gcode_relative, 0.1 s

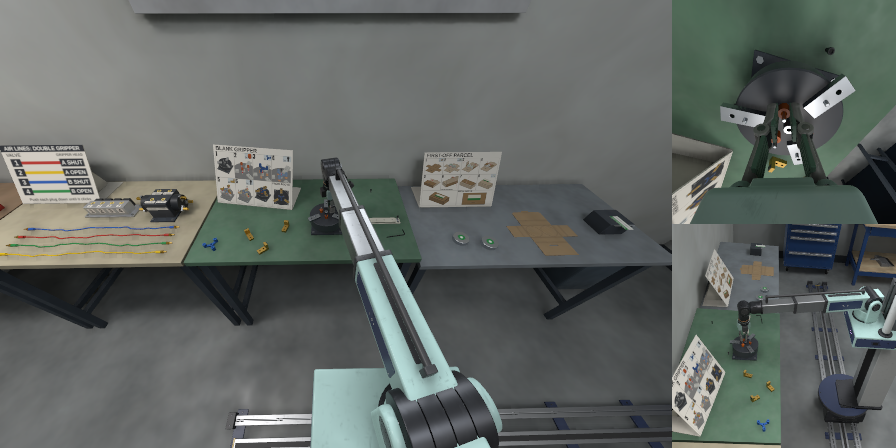R 822 178 91, 0 0 -100, -95 -31 0, 14. Base. Head -1 47. Camera 35 169 821, 68 -1 -73, -2 -100 0

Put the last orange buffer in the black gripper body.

G91 G1 X0.0 Y0.0 Z0.0 A0.0 B0.0 C0.0 S29.1
